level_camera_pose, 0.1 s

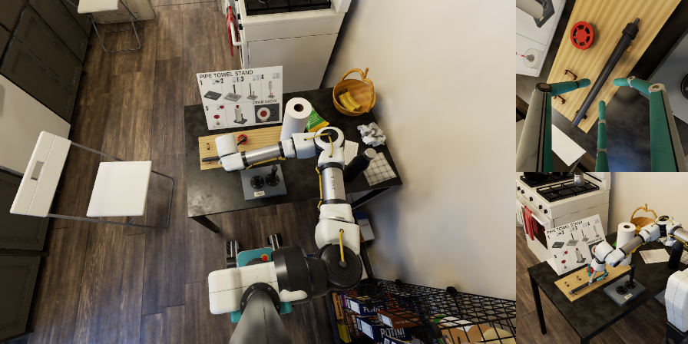R -134 1010 490, -5 95 31, 15 31 -94, 52, tips 0 -33 199, 28 16 199, -28 16 199. Camera 1075, 0 93 37, 100 0 0
R466752373495595531515531406052t500500500i500500500m500500500

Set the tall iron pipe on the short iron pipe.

R466760376494595531516532406052
